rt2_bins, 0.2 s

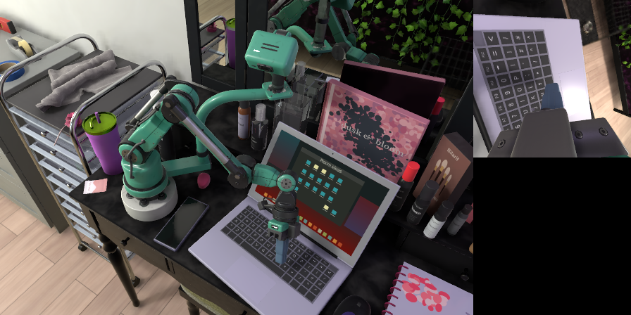R 284 270 54, 49 -18 -85, 48 -76 44, 0. Camera 677 67 807, -68 18 -71, 25 97 0

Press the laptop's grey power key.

0 136 161 128 179 145 135 255
